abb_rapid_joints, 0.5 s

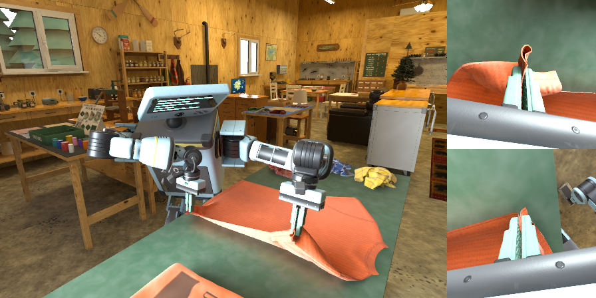R joints 138 -8 -97 108 98 -82 144, 324 99 860, 10 -6 -99, -50 -87 0, 4. L joints 109 64 -51 84 84 -102 -13, 566 465 952, 20 -12 -97, -50 -87 0, 4. Torso joints 316. Base. Camera 1210 359 1374, -95 -13 -29, -14 99 -2
T_ROB_R: MoveAbsJ [138.1,-7.9,-97.1,107.6,97.7,-82.4,143.6], vmax, fine, tool0;
T_ROB_R: g_MoveTo 3.8;
T_ROB_L: MoveAbsJ [108.9,63.7,-50.7,84.4,83.8,-102.2,-12.6], vmax, fine, tool0;
T_ROB_L: g_MoveTo 3.7;
Set_torso [315.9];
Set_base [0.0,0.0,0.0];

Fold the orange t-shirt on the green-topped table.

T_ROB_R: MoveAbsJ [138.7,-8.7,-97.2,107.6,97.6,-83.0,144.4], vmax, fine, tool0;
T_ROB_R: g_MoveTo 1.4;
T_ROB_L: MoveAbsJ [108.5,65.1,-50.1,85.5,85.1,-101.6,-12.5], vmax, fine, tool0;
T_ROB_L: g_MoveTo 2.2;
Set_base [0.1,0.0,0.0];
